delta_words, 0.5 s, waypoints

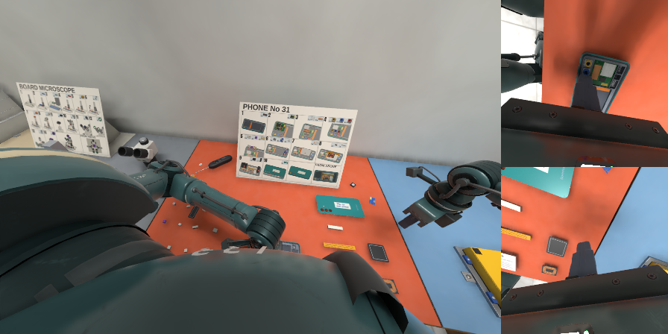R 447 465 213, 0 100 1, 91 -1 42, 0. L 31 536 139, 0 100 1, 14 -1 99, 0. Base. Head 28 47. Camera 559, 0 73 68, 100 0 0

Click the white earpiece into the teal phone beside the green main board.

R right 0 tipaway 0 L left 22 up 27 away 34 cw 1 open 20 B500500500
